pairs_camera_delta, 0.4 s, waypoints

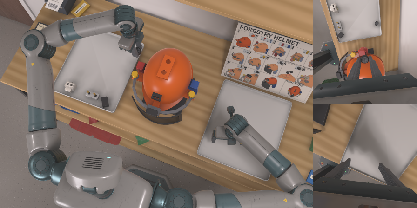R 312 163 1573, 6 32 95, 100 5 -8, 111. L -79 -222 1480, 11 29 95, 38 -89 23, 31. Base. Camera 1657, -6 -32 -95

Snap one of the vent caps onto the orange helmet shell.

R: position x=+0 y=+0 z=+0 | L: position x=+106 y=+30 z=-40 rotation rx=+2.1 ry=-2.0 rz=-1.4 grip=-7 | base forward=+0 left=+0 turn_left=+0.0
